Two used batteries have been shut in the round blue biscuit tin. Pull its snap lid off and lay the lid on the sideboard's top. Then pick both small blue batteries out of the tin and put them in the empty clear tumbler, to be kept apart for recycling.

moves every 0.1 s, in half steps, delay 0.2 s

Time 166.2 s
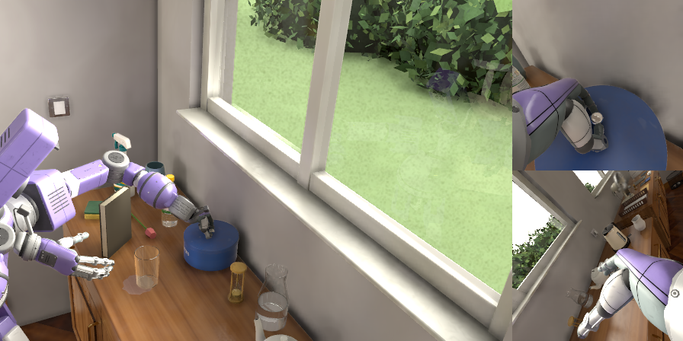C527 R417699517563528572569521431096t515488623i521606624m504606625r487607622e347730448 L482782668545589496492500400009t517473606i519442608m506456567r490459559e390719670

L498468499t500497499i500505497m500499498
L498468499t500496499i501505497m500499498r500499498
L500474500t500496498i501506497r500499499
L501476498t500496497i501507496m500500499
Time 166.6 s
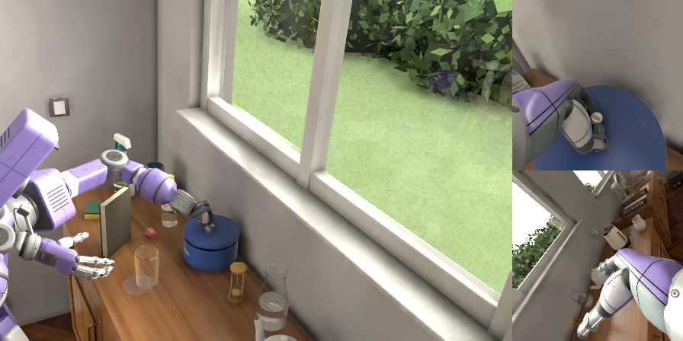C527 R417699517563528572569521431096t515488623i521606624m504606625r487607622e347730448 L482776668545589496492500400008t517472606i518442608m506455564r490458557e389719671

L500484500
Lt500497498
hold
hold
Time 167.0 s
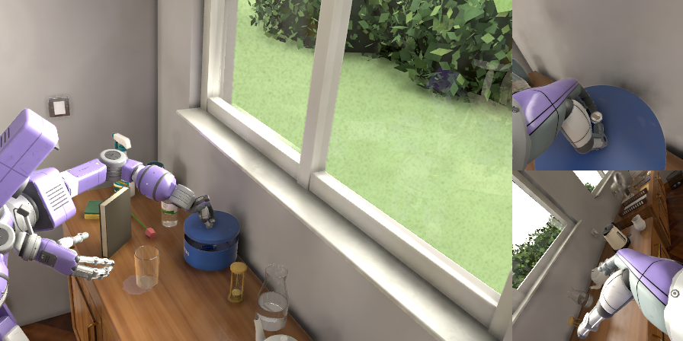C527 R417699517563528572569521431096t515488623i521606624m504606625r487607622e347730448 L482772668545589496491500400007t517471606i518442608m506455563r490457556e389719672

L497500486500502500500
L495498470500504500500
L491498453500506500500
L490498442500508500500
